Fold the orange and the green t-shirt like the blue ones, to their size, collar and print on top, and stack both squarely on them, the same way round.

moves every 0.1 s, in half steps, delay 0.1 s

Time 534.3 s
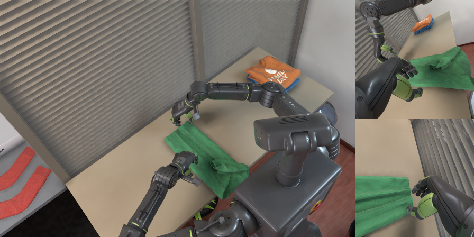C553 R477793468512599507401511506036t515522624i521572625m504573625r487573622l472575610e569757466 L483794408517597515468520407038t515479624i521427625m504426625r487426622l472424610e433751311

R530478511495520511500 L463474514492478500500t500501500i500501500r500501500
R530480511495518511500 L465474515491480502500t500501500
R526484510495516509500 L469476514493482502500
R521488508496512505500 L478482510496486501500
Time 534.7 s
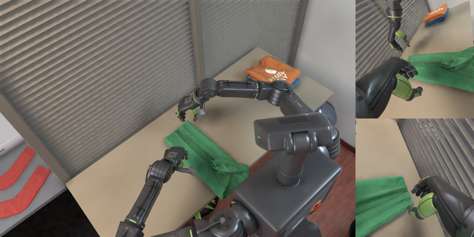C553 R482789470505600503402504519036t515522624i521572625m504573625r487573622l472575610e578758468 L475789411515598512481515403035t515477624i521428625m504427625r487426622l472424610e433748312

R513490504499508504500 L488488507498492499500
L496494501500496500500
hold
hold
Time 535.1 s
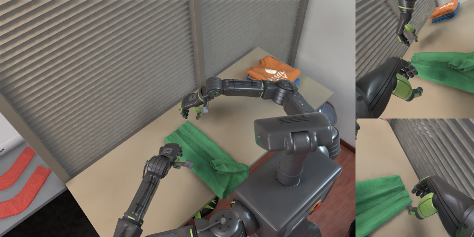C553 R485787471501600501404500527036t515522624i521572625m504573625r487573622l472575610e582759469 L471786413514598511490512401036t515478624i521428625m504427625r487427622l472424610e433747314

hold
R502500501 L500500506
R501500502498502499500 L498500514500498500500
R501502504498504501500 L495502526498494499500
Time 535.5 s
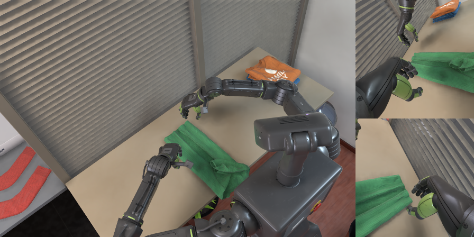C553 R485787471501600501404501527036t515522624i521572625m504573625r487573622l472575610e582759469 L470786414513599511491512401036t515478624i521428625m504427625r487427622l472424610e432747314

R498504506498506501500 L489504538498492499500
R497506510498506501500 L483508551498490499500
R497508512498508501500 L480510563498488499500e499504562
R496510513495510503500 L478510569496486499500e501502569
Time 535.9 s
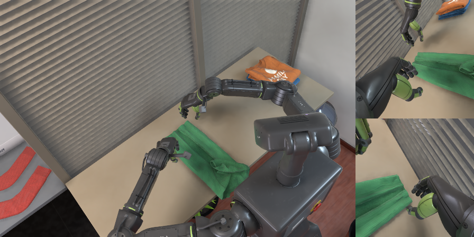C553 R484789473500600498405500531036t515522624i521572625m504573625r487573622l472575610e581759469 L467788423514599510497510401036t515478624i521428625m504427625r487427622l472424610e432749322

R495512511495510503500 L477510573498484499500e505506570
R495512511495510503500 L478514569498484499500
R495514511495512503500 L479514565498484499500
R495514511495512503500 L480516561496484499500
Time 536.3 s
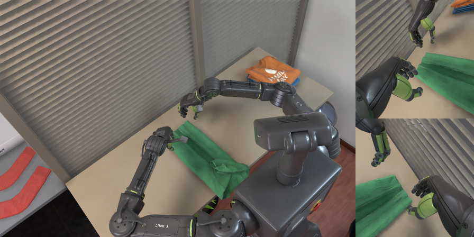C553 R482792476498600494408500539036t515522624i521572625m504573625r487573622l472575610e580761468 L462791439514599508509507401036t515478624i521428625m504427625r487427622l472424610e433750336

R495514509497510503500 L482516557496482499500
R495514509497510503500 L483516551498484499500
R495516509496512501500 L485516546498484499500
R496516507496512501500 L487518540498484499500
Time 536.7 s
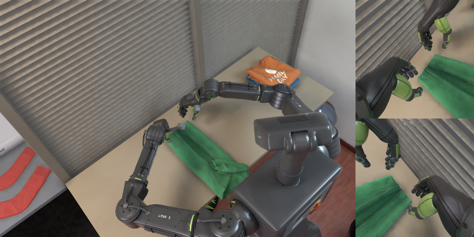C553 R481795479495600492411500546036t515522624i521572625m504573625r487573622l472575610e580763467 L458795452514599507521504402036t515478624i521428625m504427625r487427622l472424610e436752348

R496518505495510503500 L488518534496484499500
R498518506495510503500 L492518529496484499500
R496516505495510503500 L493518523498484499500
R497518503497510503500 L496520515498486499500
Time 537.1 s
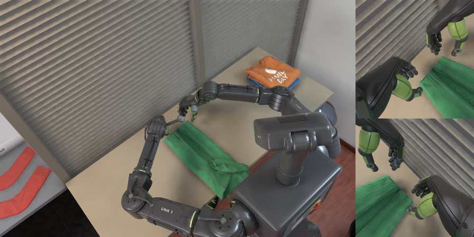C553 R480800480493599488415501553036t515522624i521572625m504573625r487573622l472575610e579765466 L456800459514599506532501405036t515478624i521428625m504427625r487427622l472424610e440753357

R497520503498508501500 L497520512498488499500e511504520
R497520503 L498520508e508504515
R498520501 L500520506
R498522499 L499524504
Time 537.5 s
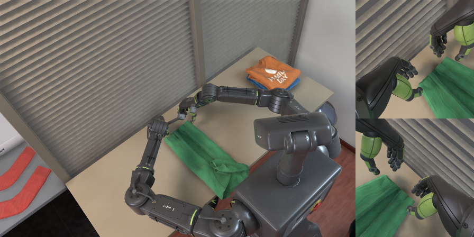C553 R479804481492599487418501557036t515522624i521572625m504573625r487573622l472575610e579768465 L455804462514599506539500408036t515478624i521428625m504427625r487427622l472424610e442754360

R496522499 L499522502
R496522499 L499522502
R498520499e495502496 L501520502
R498518499 L502516501
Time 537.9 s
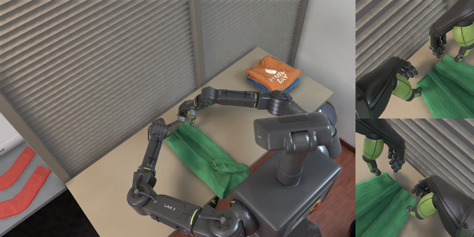C553 R478810482492599487418501557036t515522624i521572625m504573625r487573622l472575610e578770464 L454810463514599506539500408036t515478624i521428625m504427625r487427622l472424610e443757361

R498512499 L501512498
R501508498 L501508498
L502504499
R501500498
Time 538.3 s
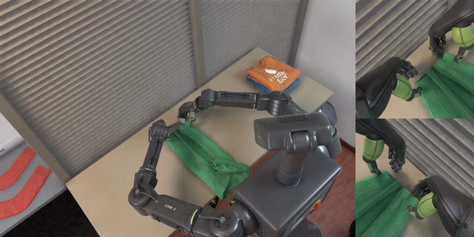C553 R477813482492599487418501557036t515522624i521572625m504573625r487573622l472575610e577770464 L454813464514599506539500408036t515478624i521428625m504427625r487427622l472424610e444759362

hold
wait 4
R501496496 L499496496
R499496496
hold
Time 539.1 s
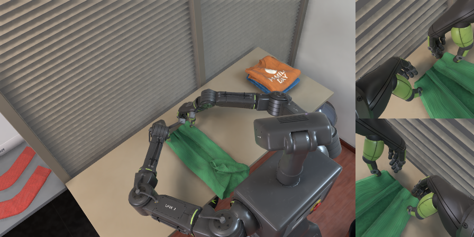C553 R477813482492599487418501557036t515522624i521572625m504573625r487573622l472575610e577771463 L454813463514599506539500408036t515478624i521428625m504427625r487427622l472424610e444759362

R501498498 L501498498
hold
R502500499
R502504499 L503504497
R501510498 L505512497
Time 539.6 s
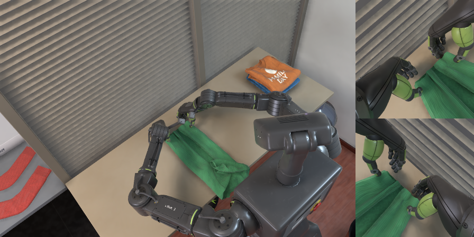C553 R477813482492599487418501557036t515522624i521572625m504573625r487573622l472575610e577771463 L454813463514599506539500408036t515478624i521428625m504427625r487427622l472424610e444759361

R501512496 L505516497
R501512496 L504514499
R501512498 L504514499
R501512498 L504514499
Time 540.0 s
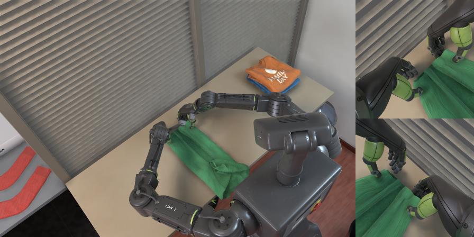C553 R477816481492599487418501557036t515521624i521572625m504573625r487573622l472575610e577772463 L455816463514599506539500408036t515479624i521428625m504427625r487427622l472424610e444761361

R502512499 L502510499
R502510499 L502510499
R501510498500502500500 L502510499t500501501
R501508498
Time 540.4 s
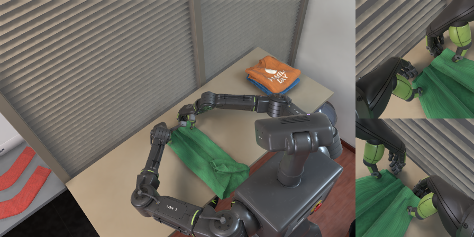C553 R477816481492599487418500557036t515521624i521572625m504573625r487573622l472575610e577772462 L455817463514599506539500408036t515478624i521428625m504427625r487427622l472424610e445762362

L502508499
Rr500497500l500497500 Li500501500r500504500l500504500
Rt501507499i500497500m500499500r500494500l500494500 L501508496t501495499i500503499m500501500r500506500l500507500
R502506499t501513498i499493499m500497500 L501506496t500497500i500502500m500503500r500502500l500502500
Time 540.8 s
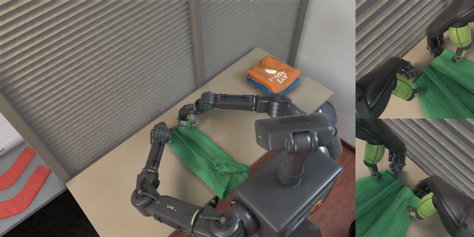C553 R477816482491599487418500557036t514521624i521572625m504572625r487573622l472574610e577772462 L455817464514599506539500408036t515479625i521428625m504427625r487427622l472425610e445761362

Rt502518496i499492498m500496499 Lt501495499i500502500m500501500r500503500l500503500
Rt501514497i500493499m500495499r500498500l500498500 Lt501490498i500504499m500501499
Rt500506499i500497500r500497500l500497500 Lt500497500i500501500m500501500r500503500l500503500
Rt499498501i500500501m500497500r500497500 Lt500495499i500502500m500502500
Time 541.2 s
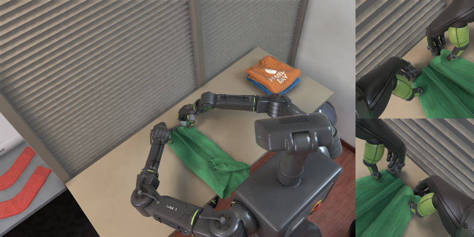C553 R476817482491599487418500557017t516535622i521564624m504569624r487567622l472569610e577772462 L455817463514599506539500408031t515476624i521431625m504429625r488433622l472431610e445762362

R505506497t499496502r500496500l500497500 Lt500495499r500502500l500502500
Rm500499501r500496500l500497500 Lt500496500
Rt499496501 Lt500498500l500502500
R502508499r500498500 Lt500497500m500501500r500501500
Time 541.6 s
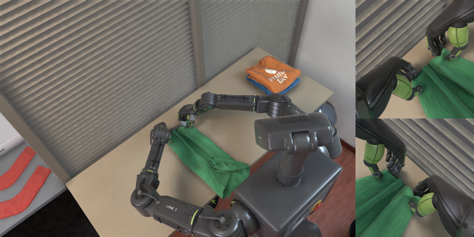C553 R476817481491599488418500557016t516535623i521564625m504567624r487563622l472565610e577772462 L455817463514599506539500408027t516474624i521433625m504431625r488435622l472433610e445762362

Rt499495501i500501500r500501500l500501500 L502506499t500492499i500503500m500503500r500502500
R505508497t499495502m500501501r500502500l500502500 Lt500488498i500505499
Rt500500501i500499500m500500501r500499500l500499500 Lt501480494i500509497m500505498l500502500
Rt500504499i500497499m500499500 Li500509498m500506499r500502500l500503500
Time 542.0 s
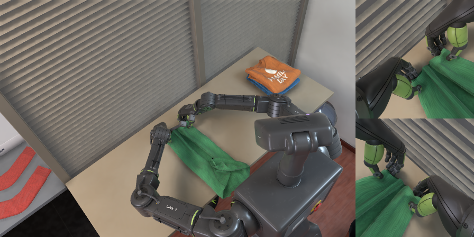C553 R476816482491599488418500557017t516533623i521565625m504566625r487562622l472564610e577772462 L455817463514599506539500408023t516472624i521435625m504433625r488437622l472434610e445762362

Rt500504499i500496500m500498500 Lt500491497i500505499m500504499r500502500
Ri500498500r500499500 Lt500499500i500501500m500502500r500502500l500502500
Rt500501500m500499500 L503504497t499502502i500500501r500503500l500503500
Rt499500500r500499500l500499500 Lt499505502i500499501m500500501
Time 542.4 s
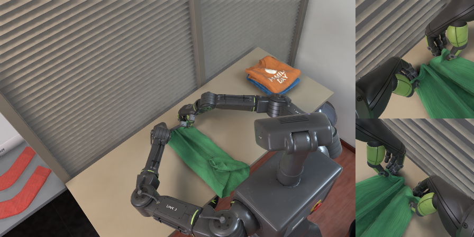C553 R476816482491599487418500557014t516535623i521562625m504566625r487561622l472563610e577772462 L455818464514599506539500408003t517458620i521442623m504438624r488439622l472437610e445762362

Rt499498501i500501500 L503506497t499506502i500499501r500503500
Lt499506502r500503500l501502500
Rt499497501 Li500499501
Rt499498500 Lt499505502
Rt500503499i500497500m500497500
Rt500508498i500495499m500496500 L503508497m500500501
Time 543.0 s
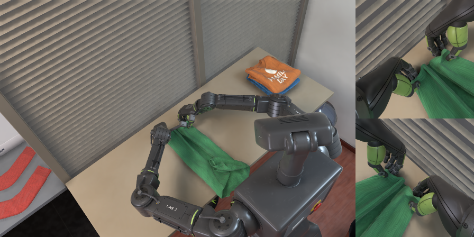C553 R476816482491599487418500557014t516535623i521562625m504566625r487560622l473562610e577772462 L455818464514599507539501408006t516461622i521441625m504439624r488443622l473441610e445762362

Rt501510497i500494498m500496499 Lt499506502
Rt501512496i500494498m500495499r500499500l500499500 Lt499504502m500500501r500501500l500501500
Rt501514495i500493498m500494499r500498500l500498500 L504508495t499499500i500502499m500502500
Ri500493498 Lt500494498i500505498m500503499
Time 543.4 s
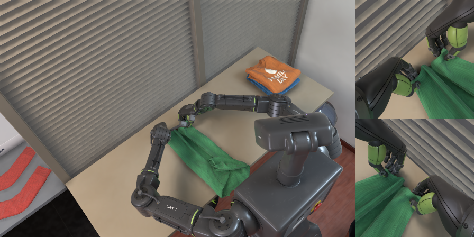C553 R476817481491599488418500557003t517541621i521558624m504561624r488560622l473561610e577773462 L455818464514599507539501408006t516461622i521441625m504439625r488444622l473442610e445762362

Rr500497500l500498500 Lr500501500
Rt501514494i499490497m500496499l500498500 Lt500494498i500505498m500503499
Rt501515494r500497500 L501506496t501487495i499508497m500505499
Rt501517492i499488496m500495498 Lt502482492i499511496m500506498
Rt502520491i500486495m500494498r500497500l500498500 Lt502481491i499512496l500501500
Lt502480491m500505498r500501500
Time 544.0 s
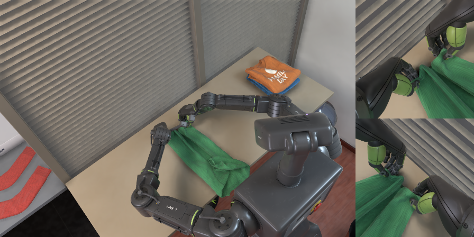C553 R476817481491599488418499557001t516543622i521558625m504558624r487557622l473558610e577773462 L455818464514599507539501408000t516458621i521443624m504442624r488444622l473442610e445762362

Rt502521490 Li499513495m501506498l500501500
Ri499485495m501494498r500498500l500499500 L501508496t502479491i499514495r500502500l500502500
Rr500498500 Lm501507498
Rt502521490i498485494r500498500l500499500 Lt502479490i500515494r500502500
Rt501522490i498485494m500493498r500498500l500499500 L501508496t502478490i500516494m500507497r500502500l500501500
Ri498484494
Rm500493497l500499500 Ll500501500
R504510499t502523489r500499500l500499500 Lm500508497r500501500
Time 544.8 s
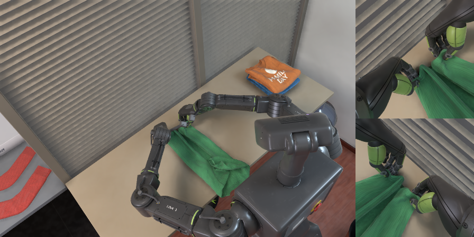C553 R476816481491599487418500557000t517543622i521558626m504557625r487553622l473555610e577773462 L455818464514599507539501408000t516457622i520442625m504443624r488448622l473445610e445762362

Ri499483493r500499500l500499500 Ll500501500
R505508497m501493497 L501506496
R507506498 L504502495500498500500t502477489
R508500494500502500500 L507496491
R511494491499502502500 L507490490502498501500i499517493
R516486486501502504500l500499500 L510480486504496499500r500501500
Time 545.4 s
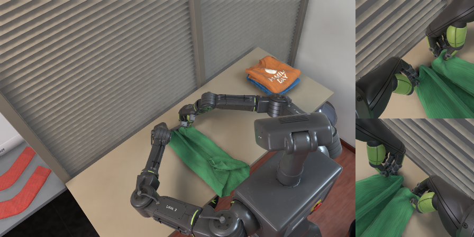C553 R477816481490599488418499558000t517543622i523558626m504557625r487552622l473554610e578773462 L456818463514599507539501408000t516457622i520442625m504443625r488448622l472446610e445762361

R519478485503502505500r500499500 L513472485506496500500t501484493i500513495m501506498l500501500
R517474484503504505500t500516493i498487495m500495498 L513468483506496502500t501492497i501509497m500503499
R517472484502504507500t499508497i498491497m500498499 L514468481506496502500
R518474482502502507500 L514470481508498502500
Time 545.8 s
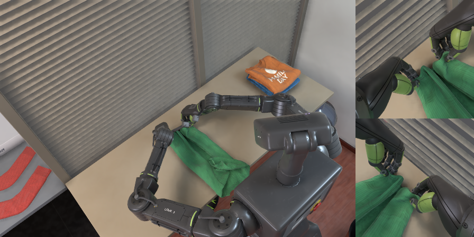C553 R480813479487599489420496559000t517544622i523558626m504556624r487552622l473554610e582773463 L458813460513598511542504409000t516458623i520442625m504444625r488449622l472447610e443762358

R518474482502502507500 L516472482508498502500
R518472480504502507500 L516472480508498502500
R518472480504502509500 L516470480510496503500
R519472478504504509500 L517470478510496503500
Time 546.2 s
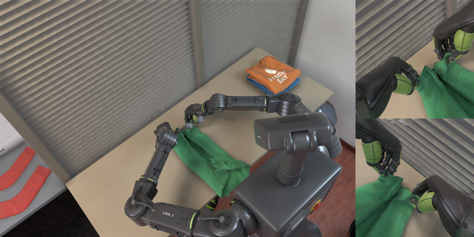C553 R483808475482598491421491560000t516543623i522558626m504556624r487551622l473554610e588774464 L460808457512598516543510410000t516458623i521443625m503444625r488449622l472447610e440761353

R519472478504504507500 L517472478508498502500
R519472478504502507500 L519474478508498502500e492494483
R519472478504502507500 L519474476508498502500
R519474478504502507500 L517474476508498502500
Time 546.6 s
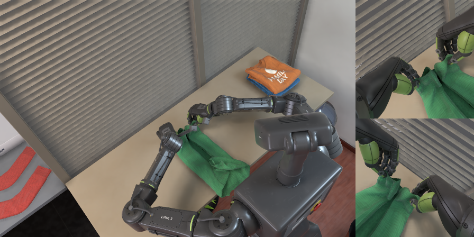C553 R487802471475597495423483562000t516543623i522558626m504556624r487551622l473554610e593774464 L464801453509597524546517413000t516458623i521443625m503444625r488449622l472447610e439761349

R518476480502502507500 L517476478508498502500
R518478482502502507500 L514480479508498502500
R513482485503502505500 L513484485506498502500
R507488490 L510490488
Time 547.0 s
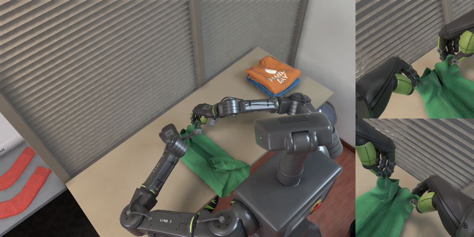C553 R490797467470595498425478563000t516543623i522558626m504556624r487551622l473554610e597775464 L467797449508595529546522414000t516458623i521443625m503444625r488449622l472447610e438761345

R506492493 L506494493502500501500
R503496497499500502500 L501496496
hold
hold
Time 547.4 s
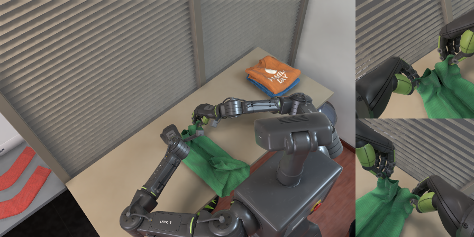C553 R491795465468595499426476563000t516543623i522558626m504556624r487551622l473554610e598775463 L468795447507595531547525415000t516458623i521443625m503444625r488449622l472447610e437761344

hold
B497500500
B487500500
B473500500
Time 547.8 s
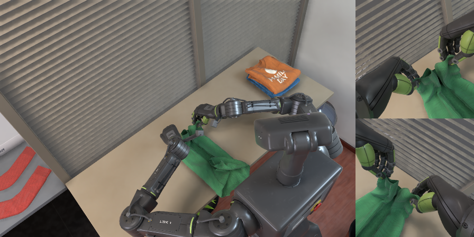C553 R491795465468595499426476563000t516543623i522558626m504556624r487551622l473554610e599775463 L468795447507595531547525415000t516458623i521443625m503444625r488449622l472447610e438761343

B459500500
R510490488502500501500 B448500499
B441500499
B439500500
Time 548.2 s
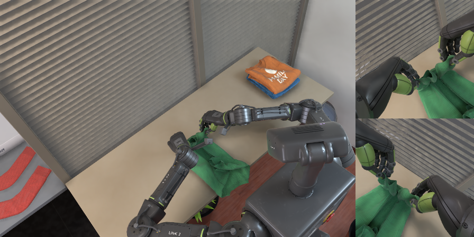C553 R499795456468595499426476563000t516543623i522558626m504556625r487551622l473554610e609775451 L476795437507595531547525415000t516458623i521443625m503444625r488449622l472447610e448761331

B440500500
L496502505 B445500499
R497502503 B453501499
B465501500
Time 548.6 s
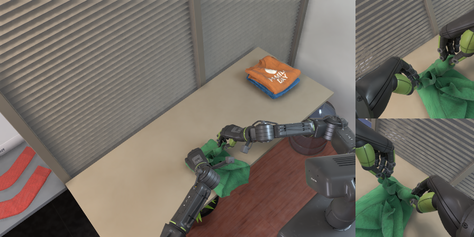C553 R516795435468595499426475563000t516543623i522558626m504556625r487551622l473554610e625775431 L494795416507595531547525415000t516458623i521443625m503444625r488449622l472447610e464761312

B478500500
hold
hold
hold
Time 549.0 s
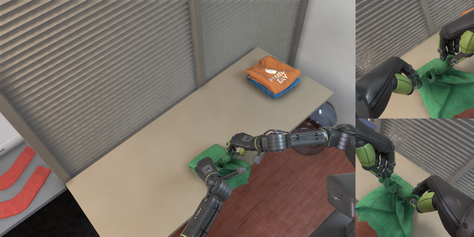C553 R525794423468595500426475563000t516543623i522558626m504556625r487551622l473554610e632775422 L503794405506595532547525415000t516458623i521443625m503444625r488449622l472447610e471761303

hold
hold
hold
hold
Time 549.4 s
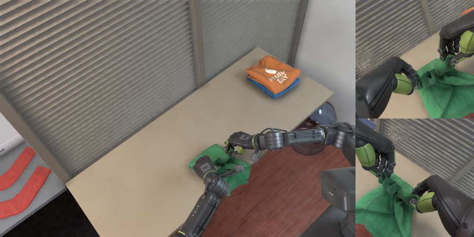C553 R524795425468595499426476563000t516543623i522558626m504556625r487551622l473554610e632775423 L501795407507595531547525415000t516458623i521443625m503444625r488449622l472447610e470761304

hold
hold
hold
hold
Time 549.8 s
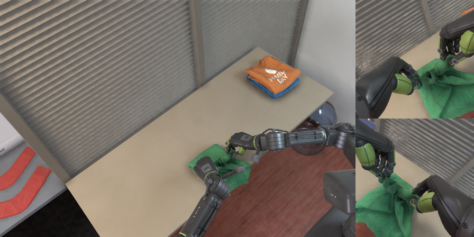C553 R524795425468595499426476563000t516543623i522558626m504556625r487551622l473554610e632775423 L502795406507595531547525415000t516458623i521443625m503444625r488449622l472447610e471761303

R504496495501500502500 L504496495502500501500
R508496494503500503500 L506494493504498501500
R511498491505502505500 L507498490507498504500
R513502489505504510500 L510504486511498505500
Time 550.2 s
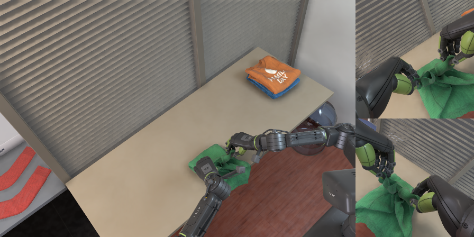C553 R525795424467594500427474563000t516543623i522558626m504556625r487551622l473554610e633775422 L502794406506594533547526416000t516458623i521443625m503444625r488449622l472447610e470762303

R516508486509504513500 L514510481515496506500
R520512483512504516500 L518512480516496509500
R520514481512504518500 L519514478518496509500m501503499
R520512481512504518500 L517514478521496508500
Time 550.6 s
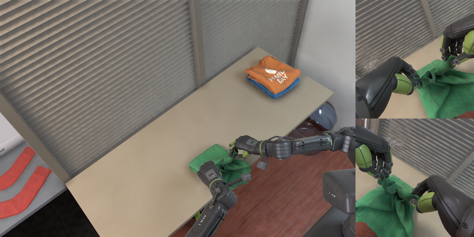C553 R528797422459591507431464563000t516543623i522558626m504556625r487551622l473554610e638780419 L504796403501591542547537420000t516458623i521443625m504444625r488449622l472447610e472767299

R518514482512504518500 L514516479521496508500
R518516482512504518500 L516516482518496509500
R517516484512504518500 L516516482518496509500
R517516484512502518500 L513518483521496508500
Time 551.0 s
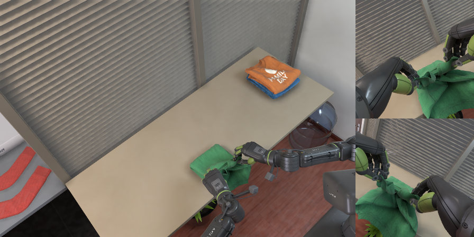C553 R531799419449584515438451561000t516543623i522558626m504556625r487551622l473554610e646787413 L507799400495584553547549427000t516458623i521443625m504445625r488449622l472447610e475775294

R515518484512502518500 L511520482521498508500e515528477
R515520485512504518500 L512520480518498509500
R512520487512504516500e524526461 L511520482518496509500
R512518487510504515500e521522462 L511522484517496507500
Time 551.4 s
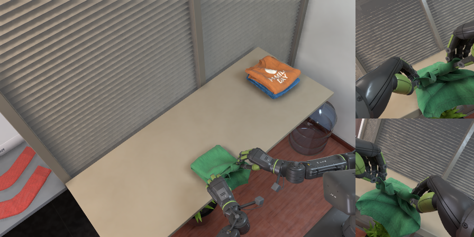C553 R534804416437574525448437557000t516543623i522558626m504556625r487551622l473554610e652793404 L510803396488574566545563437000t516458622i521442625m504445625r488449622l472447610e478782289

R512518489509504513500 L508518488515498506500
R509514492507502510500 L507514490513498506500
R506508493506500508500 L504510493509498505500
R504504495503502505500 L504504495
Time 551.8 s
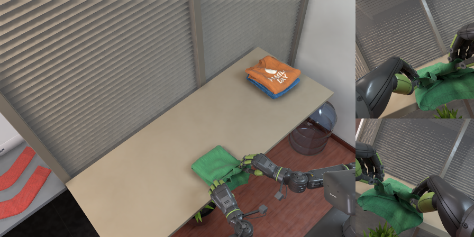C553 R536807414432567530455429554000t516543622i522558626m504557625r487551622l473554610e656798396 L511807394484566573543571445000t517457622i521442625m504444625r488449622l472447610e482787285

R503502497501502502500 L503500497502500501500
hold
hold
hold
